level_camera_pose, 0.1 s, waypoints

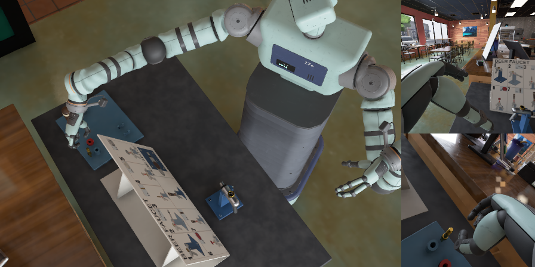R -357 1418 705, 18 97 -17, -53 -5 -84, 13, tips 14 22 90, 14 57 91, 5 37 63. L 392 1190 492, -77 62 11, 34 26 90, 81, tips 13 10 103, 18 -89 104, 3 -89 105. Base. Camera 1522, 1 89 46, 100 -2 0
R411855426518597483447495416013t500500500i500500500m500500500 L598798373423562511534526590081t500500500i500500500m500500500 B500500500

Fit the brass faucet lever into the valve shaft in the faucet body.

R411858426517597485447496416012i499500500 L598797373423562511534526590081 B499499500
